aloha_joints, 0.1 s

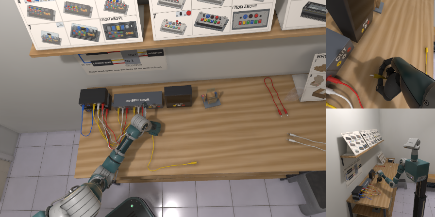R joints 22 3 71 96 -27 -89 60, 311 -556 43, 41 17 -89, -59 -69 -41, 0, tips 17 36 106, 23 55 108, 6 45 62, -10 43 56, -22 42 51. Torso joints 853. Base. Camera -161 -434 1276, 38 -18 -91, -61 -79 -10
[0.391, 0.049, 1.241, 1.676, -0.463, -1.560, 1.054, 0.00, 0.017, 0.036, 0.106, 0.023, 0.055, 0.108, 0.006, 0.045, 0.062, -0.010, 0.043, 0.056, -0.022, 0.042, 0.051, 0.853, 0.000, 0.000, 0.000]

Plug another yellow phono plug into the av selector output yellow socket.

[0.399, 0.060, 1.231, 1.638, -0.429, -1.548, 1.020, 0.00, 0.019, 0.047, 0.100, 0.021, 0.045, 0.101, 0.006, 0.045, 0.063, -0.010, 0.043, 0.056, -0.022, 0.042, 0.051, 0.853, 0.000, 0.000, 0.000]
